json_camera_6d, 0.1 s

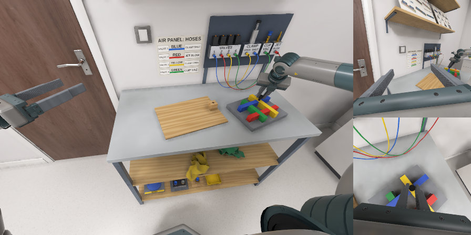R 480 -125 810, 16 34 93, 93 26 -26, 20. L -340 -100 449, 50 -56 66, 86 22 -47, 128. Base. Camera 584, 0 -70 -71
{"right": {"position": [0.480, -0.125, 0.810], "rotation": [0.332, -0.904, 0.269, 0.929, 0.263, -0.260], "gripper": 0.020}, "left": {"position": [-0.340, -0.100, 0.449], "rotation": [-0.118, -0.797, -0.592, 0.856, 0.220, -0.468], "gripper": 0.128}, "base": [0.000, 0.000, 0.000]}

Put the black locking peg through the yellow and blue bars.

{"right": {"position": [0.480, -0.119, 0.814], "rotation": [0.332, -0.904, 0.270, 0.929, 0.264, -0.259], "gripper": 0.000}, "left": {"position": [-0.339, -0.100, 0.449], "rotation": [-0.119, -0.796, -0.593, 0.856, 0.221, -0.468], "gripper": 0.128}, "base": [0.000, 0.000, 0.000]}
